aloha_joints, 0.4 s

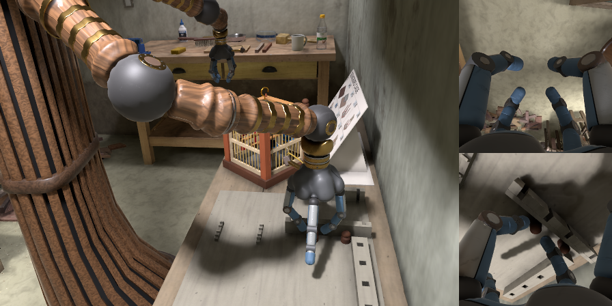R joints 48 66 -108 80 68 -69 51, 698 -292 51, -1 0 -100, 98 -18 -1, 33, tips 0 -27 179, 144 0 159, 0 26 178, -144 0 159. L joints 41 64 85 52 -66 -78 38, 367 940 107, -1 0 -100, 67 -74 -1, 60, tips 0 40 179, 40 0 179, 0 -40 178, -40 0 178. Torso joints 494. Camera 584 -1123 673, -9 89 -44, 100 7 -7
[0.716, 1.110, 1.481, 0.904, -1.153, -1.354, 0.661, 0.31, 0.000, 0.040, 0.179, 0.040, 0.000, 0.179, 0.000, -0.040, 0.178, -0.040, 0.000, 0.178, 0.831, 1.145, -1.886, 1.396, 1.182, -1.212, 0.883, 0.17, 0.000, -0.027, 0.179, 0.144, 0.000, 0.159, 0.000, 0.026, 0.178, -0.144, 0.000, 0.159, 0.494]

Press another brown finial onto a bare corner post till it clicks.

[0.716, 1.110, 1.482, 0.905, -1.153, -1.354, 0.659, 0.31, 0.000, 0.040, 0.178, 0.040, 0.000, 0.179, 0.000, -0.040, 0.178, -0.040, 0.000, 0.178, 0.819, 1.129, -1.902, 1.359, 1.174, -1.182, 0.872, 0.17, 0.000, -0.027, 0.179, 0.147, 0.000, 0.157, 0.000, 0.026, 0.179, -0.147, 0.000, 0.156, 0.494]
